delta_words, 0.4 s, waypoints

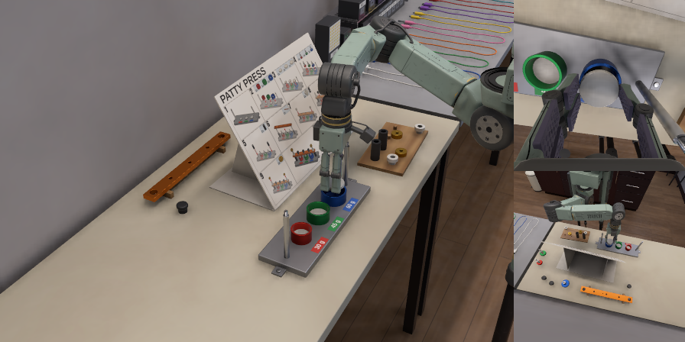R 143 816 1158, 0 100 0, 36 0 93, 49. Base. Camera 1756, -2 56 83, 100 4 0

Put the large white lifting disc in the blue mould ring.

R right 1 down 8 away 1 close 3 B500500500
